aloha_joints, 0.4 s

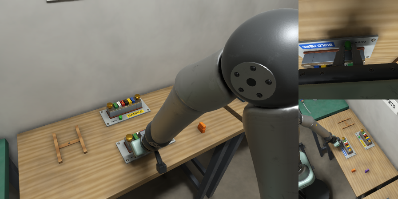R joints -40 21 -25 137 -24 -2 43, 468 97 29, 45 0 -89, 0 100 0, 15. Torso joints 496. Camera 83 303 632, 66 -40 -64, -49 -87 3
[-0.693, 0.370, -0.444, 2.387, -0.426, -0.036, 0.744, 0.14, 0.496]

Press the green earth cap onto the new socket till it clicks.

[-0.682, 0.393, -0.431, 2.384, -0.425, -0.048, 0.746, 0.00, 0.495]
